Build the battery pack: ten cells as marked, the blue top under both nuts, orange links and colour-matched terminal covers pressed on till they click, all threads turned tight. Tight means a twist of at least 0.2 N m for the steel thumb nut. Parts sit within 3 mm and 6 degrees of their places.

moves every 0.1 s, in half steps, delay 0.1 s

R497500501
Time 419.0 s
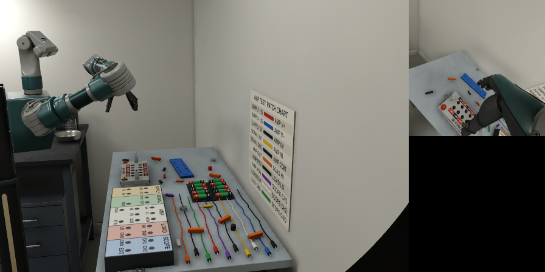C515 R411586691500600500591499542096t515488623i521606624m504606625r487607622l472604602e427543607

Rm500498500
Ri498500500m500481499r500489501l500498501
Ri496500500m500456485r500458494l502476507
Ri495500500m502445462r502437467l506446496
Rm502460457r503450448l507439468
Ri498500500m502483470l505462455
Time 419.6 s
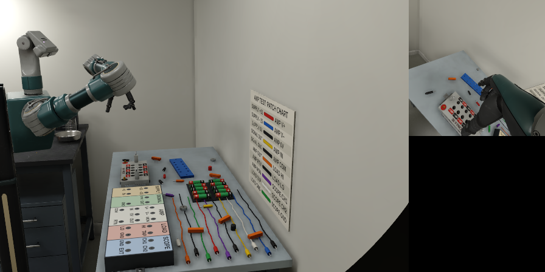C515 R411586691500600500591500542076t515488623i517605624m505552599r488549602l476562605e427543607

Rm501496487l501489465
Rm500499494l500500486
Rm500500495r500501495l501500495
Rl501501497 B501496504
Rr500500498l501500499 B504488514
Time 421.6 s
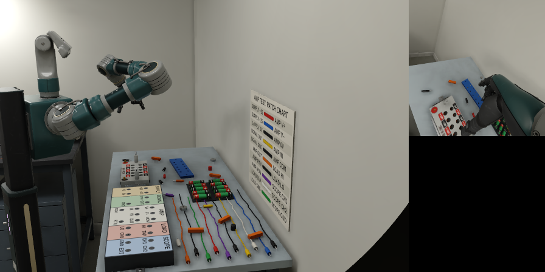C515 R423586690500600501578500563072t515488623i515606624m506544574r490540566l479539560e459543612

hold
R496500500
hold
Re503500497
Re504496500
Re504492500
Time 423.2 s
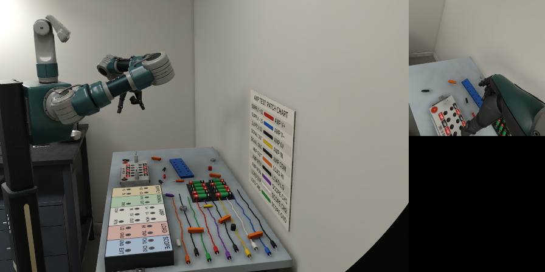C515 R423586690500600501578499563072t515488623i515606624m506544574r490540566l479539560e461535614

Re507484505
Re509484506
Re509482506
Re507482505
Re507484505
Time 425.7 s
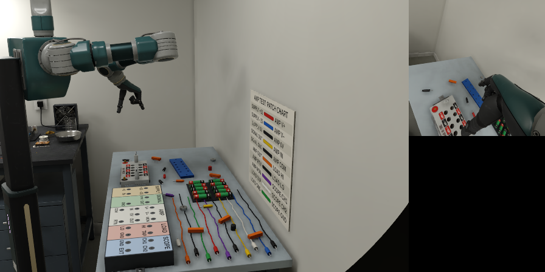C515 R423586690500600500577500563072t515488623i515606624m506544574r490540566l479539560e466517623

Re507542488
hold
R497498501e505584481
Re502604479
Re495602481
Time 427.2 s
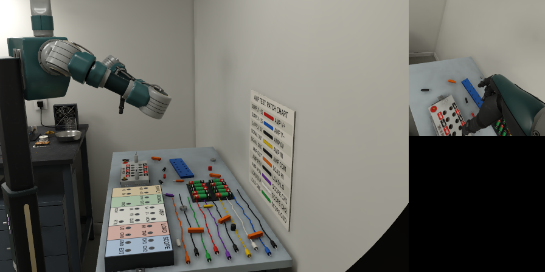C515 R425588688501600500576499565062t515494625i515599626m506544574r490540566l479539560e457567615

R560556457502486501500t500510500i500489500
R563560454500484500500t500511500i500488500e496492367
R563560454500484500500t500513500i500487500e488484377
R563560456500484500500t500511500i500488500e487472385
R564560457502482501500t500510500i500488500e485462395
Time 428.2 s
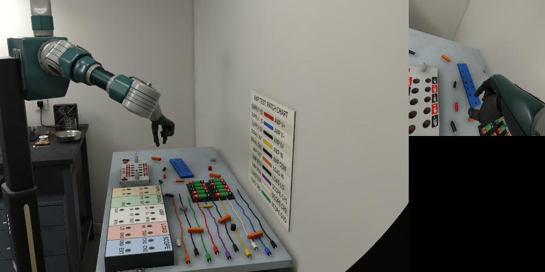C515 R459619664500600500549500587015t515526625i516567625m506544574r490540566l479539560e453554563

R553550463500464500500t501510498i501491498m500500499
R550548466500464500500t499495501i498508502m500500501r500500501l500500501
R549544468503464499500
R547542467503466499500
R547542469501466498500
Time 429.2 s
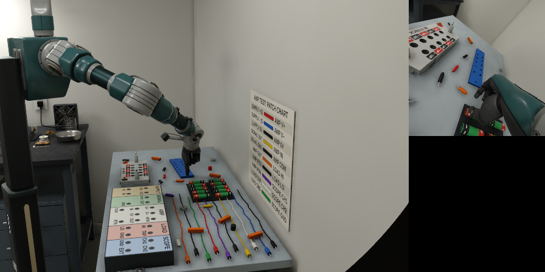C515 R486644646500600500490500600011t515528624i515565625m506544575r490540566l479539560e454553562

R508526490500488500500
R501512496
R498504499
hold
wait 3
R495496502
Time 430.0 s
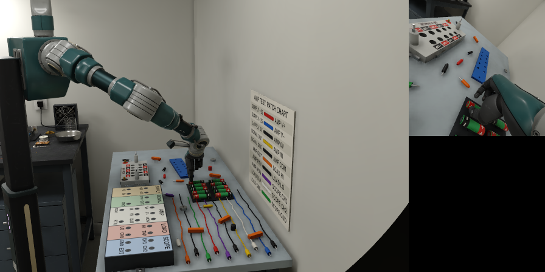C515 R489649644500600500483500598011t515528624i515565625m506544575r490540566l479539560e454557566

hold
hold
hold
R500504496499498497500
R501510492
R500516496499498497500
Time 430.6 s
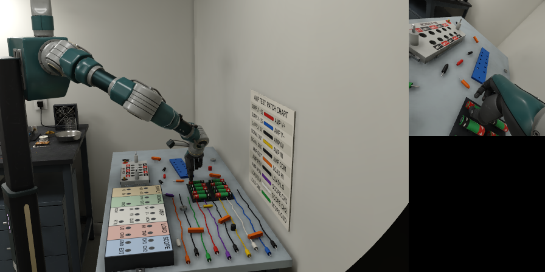C515 R489649644500600500482500598011t515528624i515565625m506544575r490540566l479539560e454557566

R498520499
R497518501
R496514500
hold
hold
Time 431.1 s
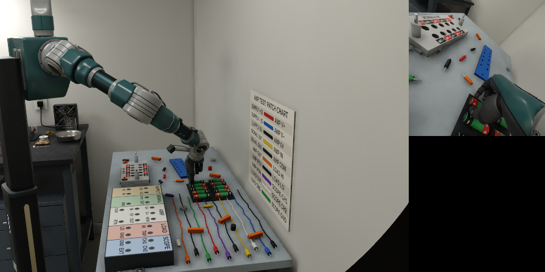C515 R489653643501600499481501598011t515528624i515565625m506544575r490540566l479539560e453560567

hold
Rt500504500i500496500
hold
Rt500504500i500495500
Rt500501500
Ri500498500m500500499r500500499l500500499
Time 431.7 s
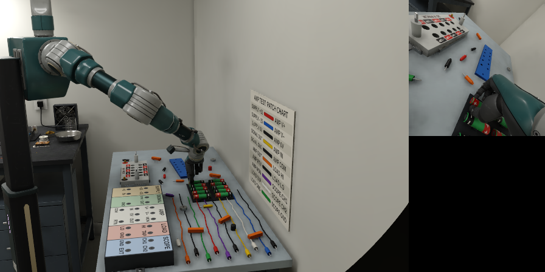C515 R489654643501600500481501598007t515531624i515562626m506544575r490540566l479539560e453560567

Ri500499499m500500498
Rr500500498l500500498
R498498499m500500498
R499494502501500496500t500503500i500498500
R497488501501500492500
R497482501503500486500
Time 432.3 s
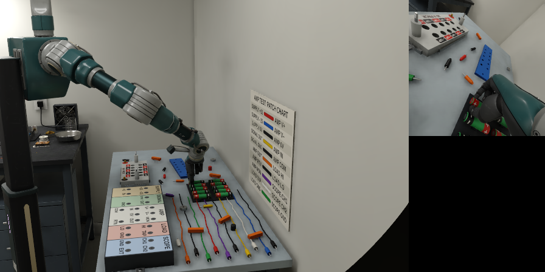C515 R489653643502600500481501598007t515530624i515561625m506544572r490540564l478539558e453560567

R500474500504500480500l501501500e502474479
R502470501506500474500
R506470502507500472500
R507474503507500472500
R509476504504500474500
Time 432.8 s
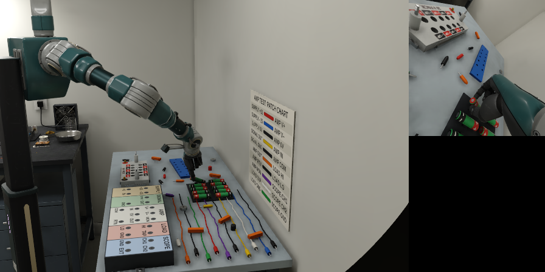C515 R491647643521598503481500598007t515531625i515562626m506544572r490540564l479540558e453554561

R507482505504500478500
R505486504504500484500
R501492503502500490500
hold
hold
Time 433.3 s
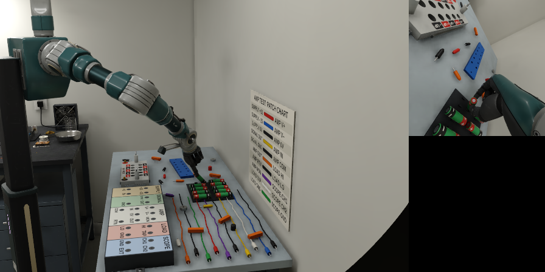C515 R494643644537593506482501598006t515531625i515561626m506544572r490540564l479540558e452550558

hold
hold
hold
R493500502
hold
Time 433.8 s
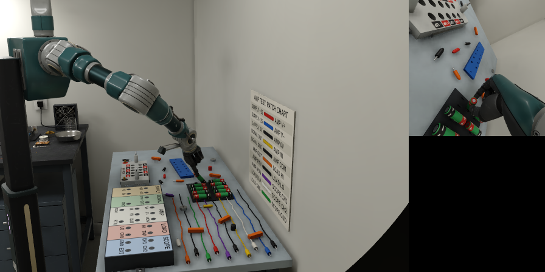C515 R495643644538592506482501598006t515531625i515561626m506544572r490540564l479540558e452550558

R493498502
hold
hold
Rt501504499i501496499m500500499
R495494502t501506498i501494498m500500498r500501498l500500498
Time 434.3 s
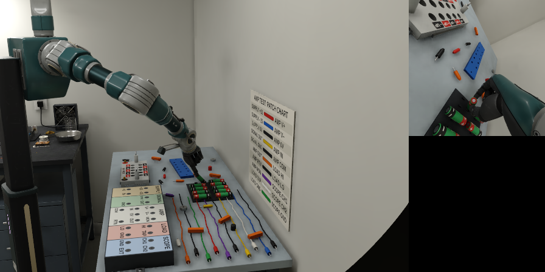C515 R494643644538592506482501598006t515531625i515561626m506544572r490540564l479540558e452550558

R490480503499502502500m500500497r500500497
R483464506500504506500t501508498i501493498m500500497r500500497l500500498
R460460514500510515500m500500497r500500497l500500498
R435464524502516522500m500500497l500501498
R422476529502520527500t500507498
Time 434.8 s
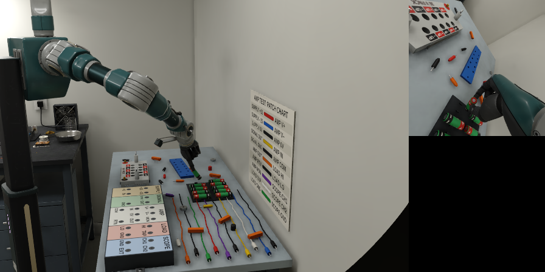C515 R489637646531595505487499599005t515532624i516561625m506544568r490540560l479540555e452548557

R419484530503520529500m500500498r499501499l500501499
R419488530503520529500
R418490528503520529500
R418492528503518529500
R420492529502518529500
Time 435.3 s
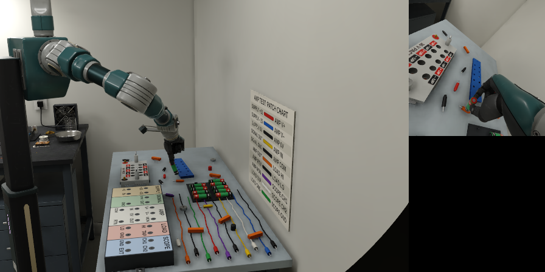C515 R468634654506600505505494600005t515532624i516561625m507544565r490541559l478541553e451549556

R420492529502520527500
R420492529504520527500
R418494528503520529500e497518507
R421494527502518529500
R430496524503516525500
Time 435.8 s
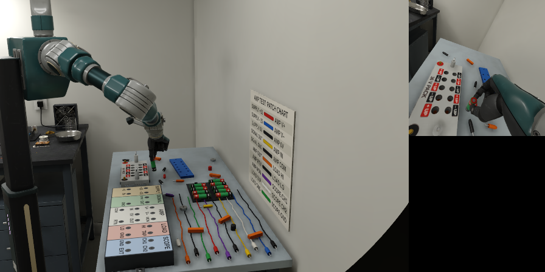C515 R447632662482598509524495597005t515532624i516561625m507544565r490541559l478541553e450554557

R443500520503514520500
R458506514501510513500
R474512507501506509500
R486508503
hold
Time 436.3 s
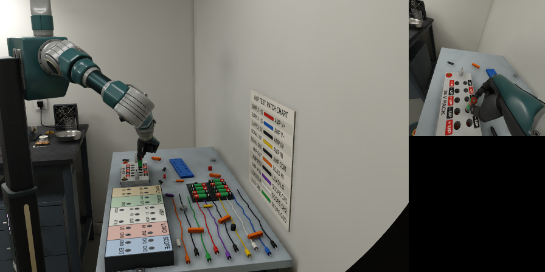C515 R435634666470594513533497594005t515532624i516561625m507544565r490541559l478541553e448560559

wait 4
R500500500
hold
hold
hold
R496502500
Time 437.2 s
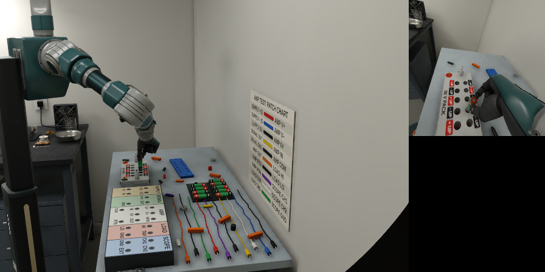C515 R436634666470594513533497594005t515532624i516561625m507544565r490541559l478541553e448560559

R496506500499500497500
R496508500500500496500
R497508501
R496510500t502507498r500501499
R496510500
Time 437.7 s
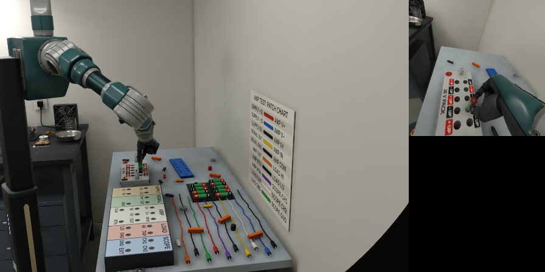C515 R436636666471595513533497594005t515532624i516561625m507544565r490541559l478541553e448562559

R496510500
R497510501
R497510501
R496510500
R496510499
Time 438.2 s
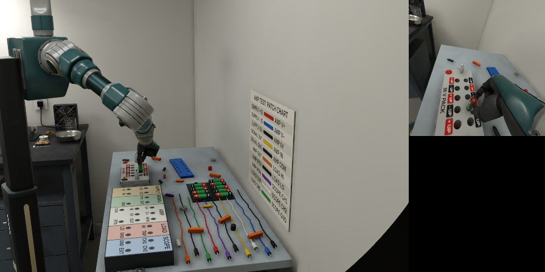C515 R436639666471595513533497594005t516532624i516561625m507544565r490542558l478541553e447563560

R496510499
R497510501
R497510501
R497510501
R496508499
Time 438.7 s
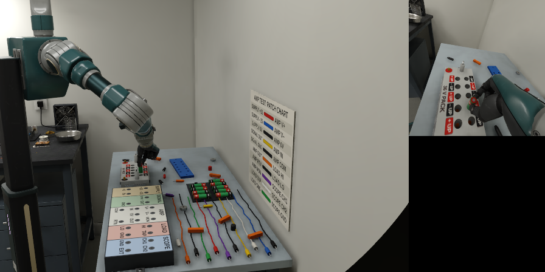C515 R436641666471595513533497594005t516532624i516561625m507544565r490542558l478541553e447564561

R496504500
R497502501
R497502501
R497500501t500509498i501491498l500500499
Rt500510497i501490497m500501498r500501498
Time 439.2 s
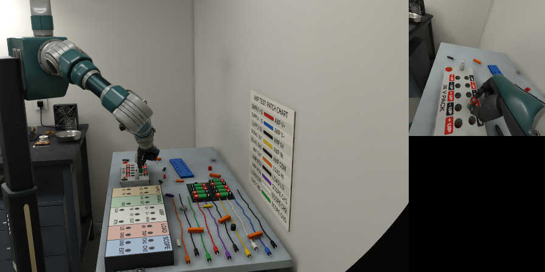C515 R436642666471595513533497594005t516533624i516560626m507544565r490542558l478541553e447565561

Rl500500498
R496500500
Rm500500499
hold
Rt500508498i501492498
Rt500504499i501497499
Rt500499500i500501500
Rt500499500
Rt500498500i499501500
R497498501500498500500t500498500i499502500
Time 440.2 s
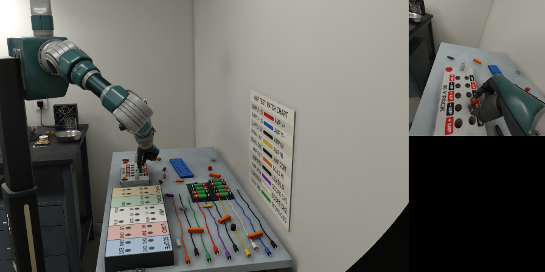C515 R435643666471595513533497594008t516531624i516562626m507545563r490543556l478541551e447565561

R498498499t500497500i499503500m500500501
R507490494501498496500t500498500i500503500m500500502r500500501l500500501
R518484488500496494500t500499500m500498504r500499502l500500503
R542484476499490487500m500497505r500498506l500499503
R564494463497482481500m500498505r500499504l501498505
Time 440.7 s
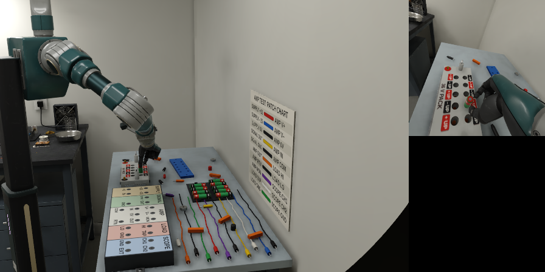C515 R439640664474596513530496595011t515528624i515565626m507544566r490542558l478541553e448563560

R578504455495478479500m500499504l501499503
R580508454498478478500m500502504r500500502l500501503
R580510454498478478500m500501504l500500502
R579510454496478477500m499501503r500500502
R578510455496476477500r500500502
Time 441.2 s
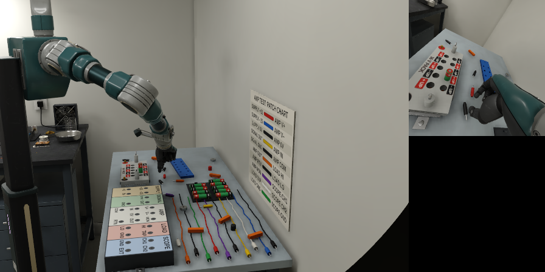C515 R460642651491599506511495599011t515528624i515566626m507543573r490541563l478540558e452551558

R578512455496476477500r500500502l501500501
R578512455499476476500l501500501
R576512455499478476500r500499501
R568514458497480480500r500499501
R558514467497482481500
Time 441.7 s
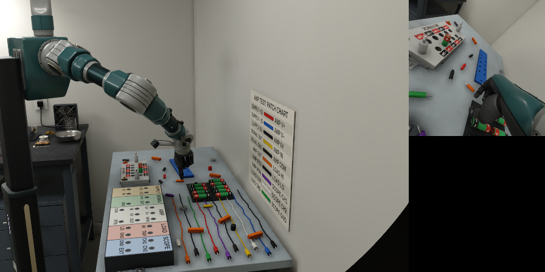C515 R482645639510599503490498599011t515528624i515566626m506543574r490541565l479539559e451549556

R539516479499486487500
R521516489499492491500
R507512494
hold
hold
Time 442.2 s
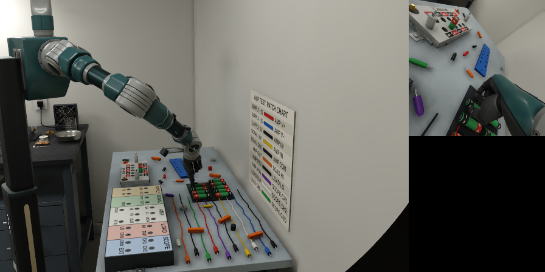C515 R490649634518598503482500598011t515528624i515566626m506543574r490540566l479540559e450552557

hold
R496504500500498500500
R498512499
R498516499498498499500
R497516501
R496514500
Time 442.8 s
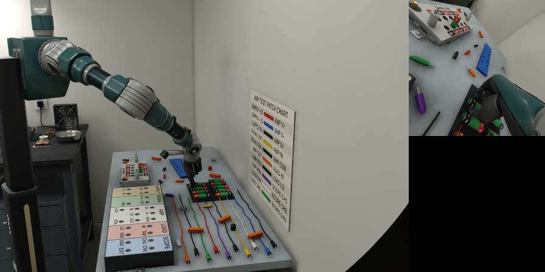C515 R490651634518598503481501598011t515528624i515566626m506543574r490540566l479540559e450554557

R497510501
R497504501
hold
hold
Rt499505500i500494500
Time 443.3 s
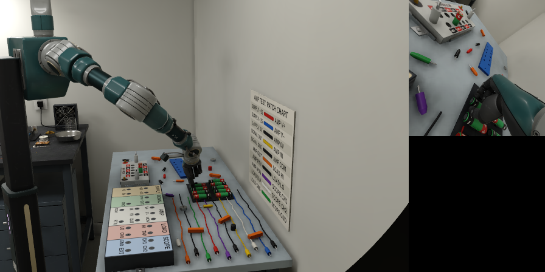C515 R490654634518598503480501598011t515528624i515565626m506543574r490540566l479540559e450556558

hold
Ri501493500
Rt501500500
Rt501502499i501496498r500500499
Rm500500499l500500499
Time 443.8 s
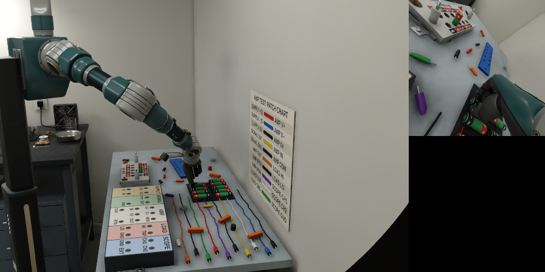C515 R490654634518598503480501598007t515530625i516561627m506543574r490540566l479540559e450556558

Rt500503499i500497499m500500498r500500498
Ri500498500l500500499
R498496499501500498500
R498490499502500494500
R499482502503500493500
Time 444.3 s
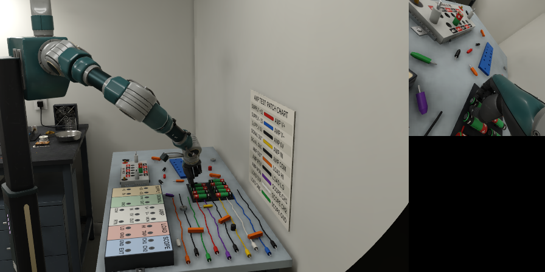C515 R490654634519598503480501598007t515530624i516561626m506543572r490540564l479540558e450556558

R501474503503500488500
R506470502503500486500
R507468503504500484500
R511470504502500484500
R511476504501500486500e502482494
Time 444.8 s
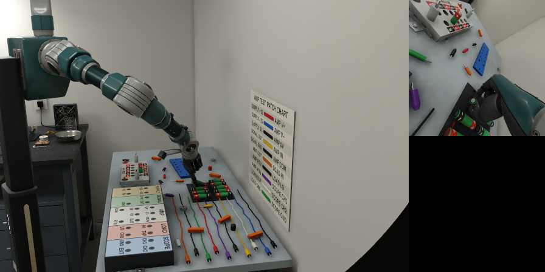C515 R493647634530595506480500598007t515530624i516561626m506543572r490540564l479540558e449551554

R511482504503500488500e504488500
R507488503503500493500
R503492503502500494500
hold
hold
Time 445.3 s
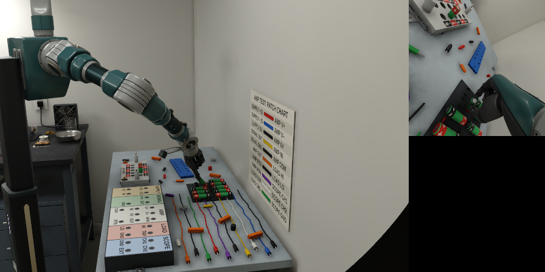C515 R496644635538592507480500598007t515530624i516561626m506543572r490540564l479540558e450548554

hold
hold
hold
R495496502
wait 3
Rt501506498i501495498m500500498r500501499l500500499
R495494502498498499500t501508498i501493498m500500497r500501497l500500498
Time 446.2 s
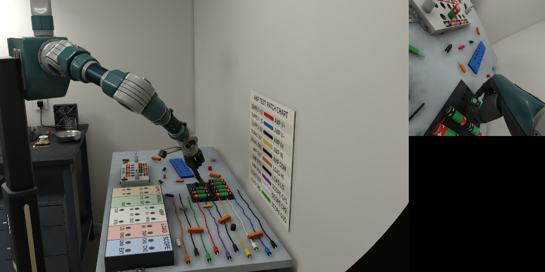C515 R496643635538592507480500598007t515530624i516561626m506543572r490540564l479540558e450548554

R490478505497496503500l501500498
R479462509497494507500m500500497r500500497l501501498
R457458515493484512500m500500497r500500497l501501498
R434466526489476517500r500501498l500500498
R421476531487472521500m500501498r500501498l500500498
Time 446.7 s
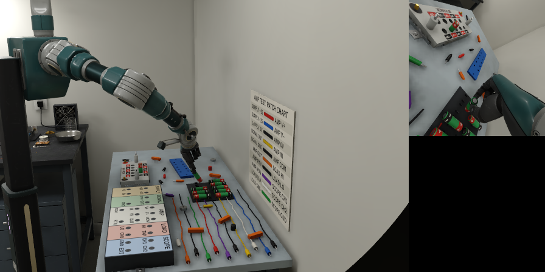C515 R490637637531595507472503596006t515531624i516560626m506544567r490541560l479540555e450545553

R420486533487472523500i501493498l500501498
R420490533487470523500t501508498i501492497m500501498
R418492532487470523500t501509498i501491497m500500498r499501498l500501499
R418492532487472523500m500500498l500500499
R418492532487472523500m500500498l500500499
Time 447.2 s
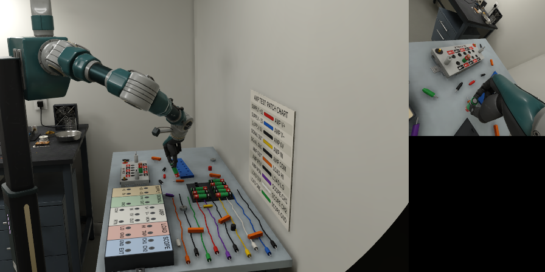C515 R469634646510599501447505585006t515531624i516560625m506545565r490542557l478541552e453548558

R418492532487472523500r500501499e520518549
R418492532487472523500
R420492533487472523500
R421494531487472523500
R429498528488474519500
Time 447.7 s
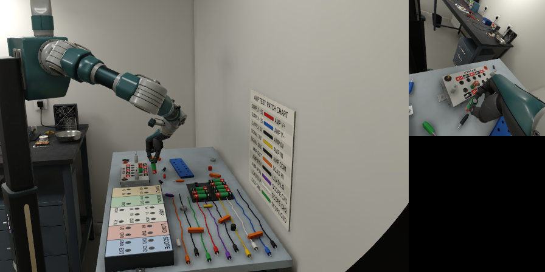C515 R448632654491599489427501568006t515531624i516560625m506545563r490543556l478541551e458553571

R439502523490478515500
R457506517493486512500
R474510511497492507500
R488508504499496504500
R494502500
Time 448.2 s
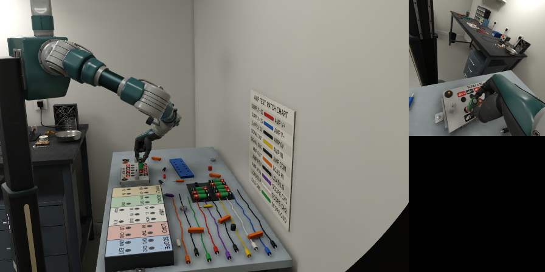C515 R436634659482596481418496556006t515531624i516560625m506545563r490543556l478541551e459559582

hold
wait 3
R499500502
R500500500
hold
hold
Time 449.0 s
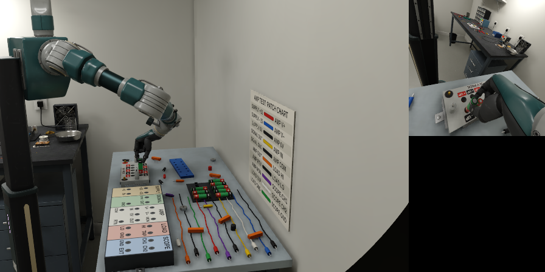C515 R436634659481596480418496556006t515531624i516560625m506545563r490543556l478541551e459560583

hold
R496502500499500497500
R496506500497502497500
R496508500
R498508499498500499500
R496508499
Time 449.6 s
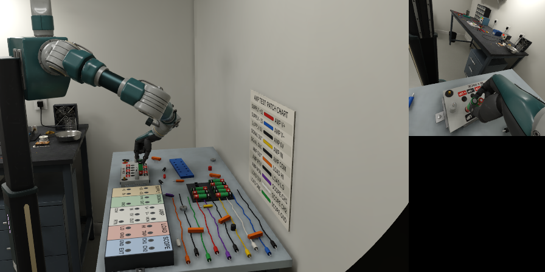C515 R436635659482596479418497557006t515531624i516560625m506545563r490543556l478541551e459560583

R496508500
R496510500
R497512501e502498505
R498512499e502498505
R497510501
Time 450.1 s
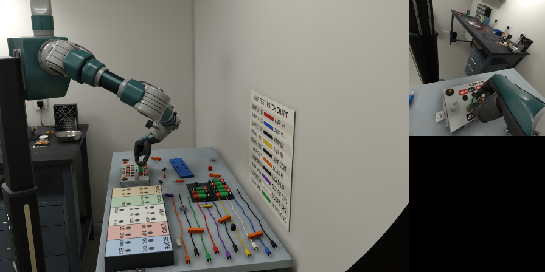C515 R436638659482596479418498557006t515531624i516560625m506545563r490543556l478541551e459561584

R497510501
R498510499
R498510499
R497510501
R496508500
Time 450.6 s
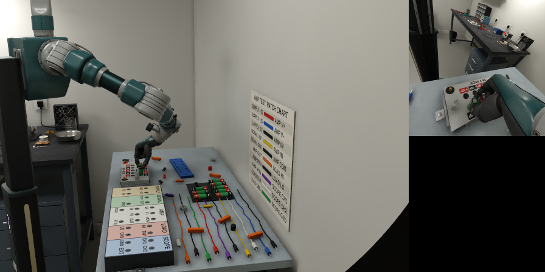C515 R436641659482596479418498557006t515531624i516560625m506545563r490543556l478541551e459562585

R496506500
hold
hold
R498502499
hold
Rt500510497
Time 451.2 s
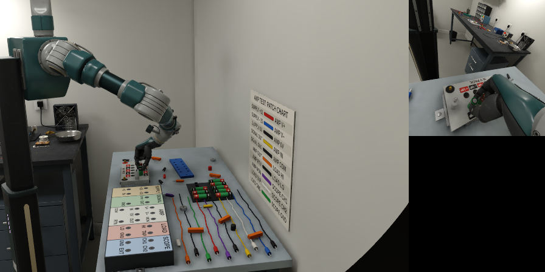C515 R436643659482596479418498557006t516532624i516560625m506545563r490543556l478541551e458563586

R498498499t501512497i502490497
hold
R497500501t501511497i501490497
hold
hold
hold
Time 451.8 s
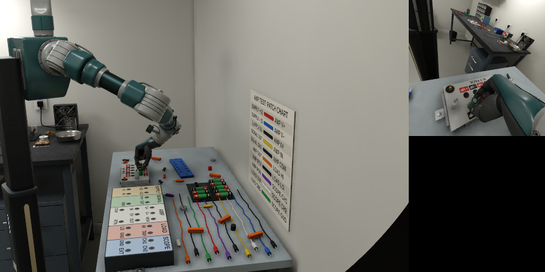C515 R436642659482596479418498557005t515532624i515560626m506545563r490543556l478541551e458563586

Rt501505499i501495499
Rt499500500i500499500
Rt500499500i500501500
R496500499501498498500t500498500i500501500
Rt500498500i500502500
R498494499t500498500i499503500
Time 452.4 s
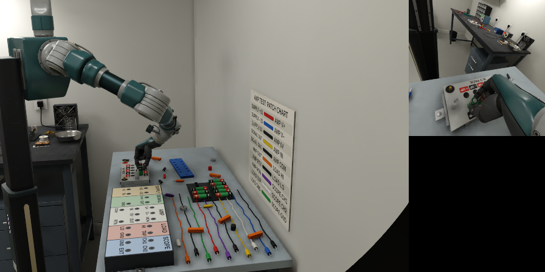C515 R436643659483596479418498557008t515530624i515562626m506545563r490543556l478541551e458563586

R500476500500502500500
R506460496500508500500m500498503r500498503l500499502
R534458484501518498500m500497505r500499503l501497503
R568468469501528496500m500499507r500498507l501498505
R589488460501532496500
